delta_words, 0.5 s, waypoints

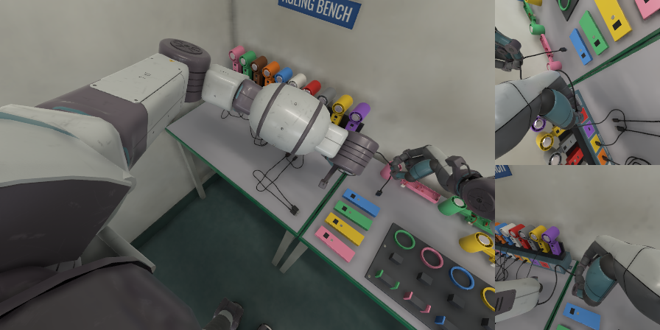R 443 545 368, -49 80 34, 59 2 81, 0, tips 23 46 133, 28 62 135, 9 56 79. L 280 593 449, -25 59 77, -87 -48 9, 0, tips 21 -46 153, 25 -68 155, 9 -55 79. Base. Camera 743, 0 82 57, 100 0 0

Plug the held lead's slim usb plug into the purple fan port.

R right 2 down 75 away 30 tipaway 4 ccw 8 tipleft 5t502510495i502491494m500499501 L right 24 down 2 away 24 tipaway 20 cw 29 tipleft 23t502483494i502516494m500500500 B500500500
